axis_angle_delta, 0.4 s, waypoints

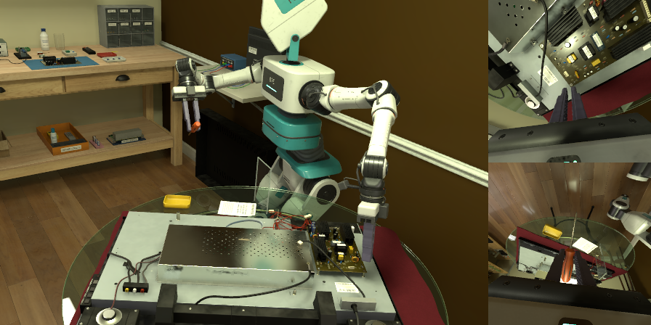R 481 21 249, 0 57 -82, -100 -1 0, 26. L 180 809 133, 3 21 -98, -73 -66 -16, 10. Base. Camera 923 1664 888, -34 -84 -42, -94 35 6

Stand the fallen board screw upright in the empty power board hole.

right position: 0.0 0.0 0.0; rotation: 0.52 0.30 0.80 0.2; gripper: 0.0
left position: 0.0 -0.2 -0.3; rotation: -0.22 0.18 -0.96 24.8
base: 0.0 0.0 0.0
